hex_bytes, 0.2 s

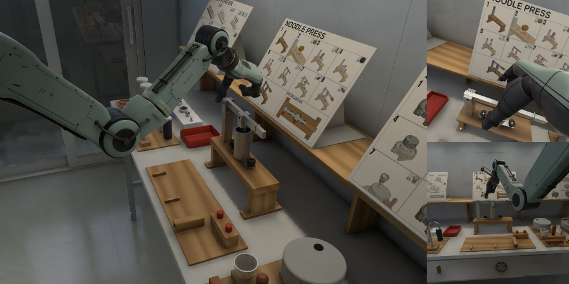R 93 430 1082, -9 93 35, 95 -3 31, 79, tips 19 -12 148, 20 121 150, 7 52 94, -13 48 79. Camera 746, 1 49 87, 100 -2 0

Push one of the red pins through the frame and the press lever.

8008008008008008004ED8008008008008008007FF8137D0800800800
